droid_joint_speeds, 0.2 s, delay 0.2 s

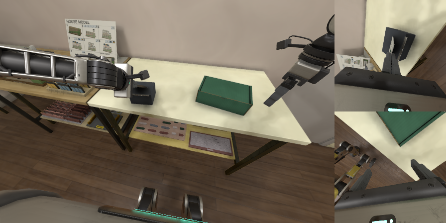R joints 116 58 -113 92 108 -87 -18, 465 -320 181, -1 9 -100, 74 -67 -6, 109. L joints 109 55 -119 128 39 -66 1, 498 209 150, 75 3 -66, -66 -2 -75, 0. Torso joints 346. Base. Head 8 49. Camera 118 11 436, 65 9 -75, 14 -99 0

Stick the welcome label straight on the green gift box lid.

[0.00, 0.00, 0.00, 0.00, 0.00, 0.00, 0.00, 0.00, 0.25, -0.11, 0.22, -0.36, 0.94, -0.21, -0.60, 1.00, 0.000, 0.000, 0.000, 0.00, 0.00, 0.00]
